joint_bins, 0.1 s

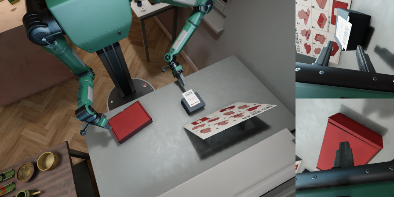R joints -6 -4 7 120 11 -99 46, 449 -226 150, 26 22 -94, -72 -60 -34, 0. L joints 27 64 -103 110 -62 -67 41, 402 343 103, 94 -5 -34, -34 1 -94, 50. Torso joints 817. Base. Camera 829 -61 1049, -43 13 -89, 47 88 -10

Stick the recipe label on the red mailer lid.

130 135 122 127 132 128 137 0 128 127 128 127 128 128 129 116 129 128 128 128
